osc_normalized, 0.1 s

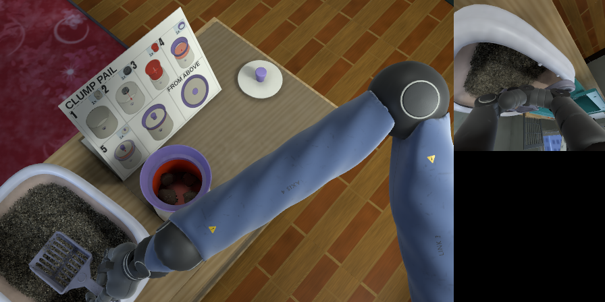R 713 116 180, 32 50 -81, -76 65 9, 0, tips 0 -2 164, 15 -26 119, -15 32 179. Base. Camera 444 -28 1173, 30 -26 -92, -65 -76 0

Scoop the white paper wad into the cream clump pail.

[0.000, 0.000, 0.000, 0.000, 0.000, 0.000, 1.00, 0.000, 0.000, 0.000, 0.000, 0.000, 0.000, 0.000, 0.000, 0.000, 0.000, 0.000, 0.000]
